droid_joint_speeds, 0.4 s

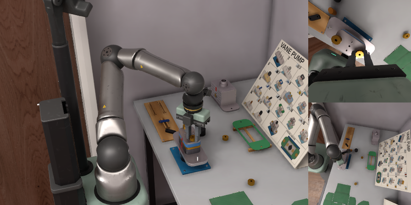R joints 99 -62 63 134 52 88 81, 335 25 992, 0 0 -100, 65 -76 0, 24. Torso joints 461. Base. Camera -107 -1229 1993, 20 82 -54, 96 -27 -5

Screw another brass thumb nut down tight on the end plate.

[0.04, -0.06, -0.01, 0.00, 0.03, 0.05, 0.30, 1.00, 0.000, 0.000, 0.000, 0.000]
